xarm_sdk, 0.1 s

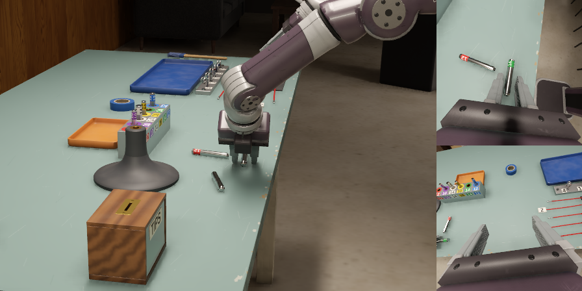R 525 -330 977, 71 0 -71, 0 -100 1, 94. L 551 3 838, 0 -64 -77, -100 0 0, 27. Camera 482 1337 1296, 9 -95 -31, -100 -10 2
right.set_servo_cartesian([524.6, -330.3, 977.4, 179.4, -45.0, 0.6])
right.set_gripper_position(848)
left.set_servo_cartesian([550.9, 3.0, 838.3, -179.8, -39.7, -89.9])
left.set_gripper_position(245)

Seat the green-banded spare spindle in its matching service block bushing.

right.set_servo_cartesian([525.8, -320.4, 975.6, 178.6, -46.1, 5.9])
right.set_gripper_position(486)
left.set_servo_cartesian([551.3, 4.2, 853.8, -179.4, -39.7, -89.9])
